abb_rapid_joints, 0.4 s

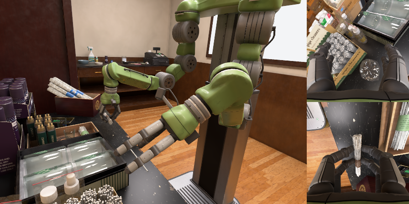R joints 1 -7 48 67 42 -132 50, 519 -228 63, 6 -11 -99, 100 -7 7, 14, tips 18 -15 145, 18 15 144, -18 14 145, -18 -15 145. L joints 29 10 14 103 71 -109 53, 610 317 208, 72 -28 -64, -64 -64 -43, 126, tips 18 74 147, 18 -74 147, -18 -74 147, -18 74 147. Torso joints 694. Camera 760 623 441, -49 -82 -31, -86 50 5
T_ROB_R: MoveAbsJ [0.6,-6.6,48.3,66.8,41.9,-131.8,49.8], vmax, fine, tool0;
T_ROB_R: g_MoveTo 13.7;
T_ROB_R: Set_thumb [18.2,-14.8,145.0];
T_ROB_R: Set_index [18.4,14.9,144.4];
T_ROB_R: Set_middle [-18.4,14.5,144.8];
T_ROB_R: Set_ring [-18.4,-14.8,144.8];
T_ROB_L: MoveAbsJ [28.5,10.1,13.9,103.3,70.8,-108.7,53.1], vmax, fine, tool0;
T_ROB_L: g_MoveTo 126.1;
T_ROB_L: Set_thumb [18.4,74.0,146.6];
T_ROB_L: Set_index [18.4,-74.1,146.5];
T_ROB_L: Set_middle [-18.4,-74.1,146.5];
T_ROB_L: Set_ring [-18.4,74.1,146.5];
Set_torso [693.7];

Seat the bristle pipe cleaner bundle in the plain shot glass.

T_ROB_R: MoveAbsJ [10.7,-12.7,58.6,70.3,60.7,-129.9,57.0], vmax, fine, tool0;
T_ROB_R: g_MoveTo 0.0;
T_ROB_R: Set_thumb [18.2,-5.3,141.2];
T_ROB_R: Set_index [18.4,2.0,139.1];
T_ROB_R: Set_middle [-18.4,1.1,139.2];
T_ROB_R: Set_ring [-18.4,-1.1,139.0];
T_ROB_L: MoveAbsJ [28.5,10.1,13.8,103.2,70.7,-108.6,53.1], vmax, fine, tool0;
